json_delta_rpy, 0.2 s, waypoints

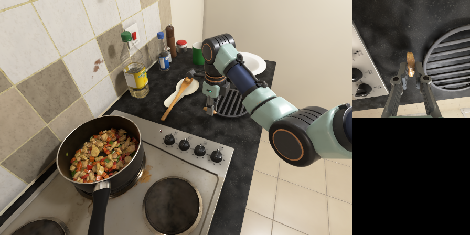R 387 -305 53, 0 0 -100, -17 -99 0, 14. Base. Camera 265 191 537, 34 -61 -72, -90 -43 -6

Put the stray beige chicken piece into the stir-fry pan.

{"arm": {"position": {"x": 10.9, "y": 15.3, "z": 7.0}, "rotation": {"roll": -0.1, "pitch": -0.5, "yaw": 2.0}, "grip": 0.13}}
